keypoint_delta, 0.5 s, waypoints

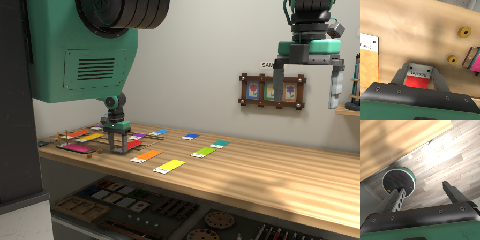R 261 103 641, 0 100 0, 66 0 -75, 110. L -269 401 1248, 0 100 1, -88 0 48, 58. Base. Camera 424, 0 22 98, 100 1 0

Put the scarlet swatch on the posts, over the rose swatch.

R500500500500500500500500500 L490420520513500501487500499 B500499500
